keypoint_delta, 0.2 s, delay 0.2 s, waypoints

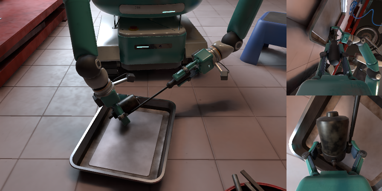R -78 535 630, 36 92 16, 41 0 -91, 85. L 124 421 684, -82 42 -38, -29 -89 -35, 22. Camera 566, 0 58 81, 100 0 0

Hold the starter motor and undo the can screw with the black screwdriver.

R502497501503502490496501508 L506496503508520505493479494
